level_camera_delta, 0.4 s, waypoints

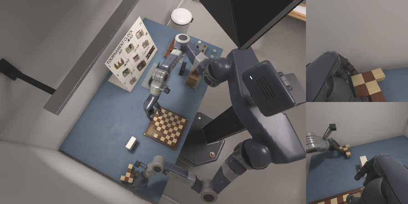R 39 995 275, 34 76 -55, -85 0 -52, 20, tips 15 23 124, 15 71 126, 6 43 74, -10 40 66, -21 39 60. L -98 1166 -56, -53 84 14, 26 0 97, 28, tips 15 -17 124, 14 -75 125, 6 -44 67, -10 -40 59, -21 -40 54. Base. Camera 1208, 2 94 34, 100 -2 0

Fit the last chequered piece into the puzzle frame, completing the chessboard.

R500500500500500500501t500500500i500500500m500500500r500500499l500500500 L500494501500500500485t501479496i503519496m500499496r500498497l500498498 B500500500
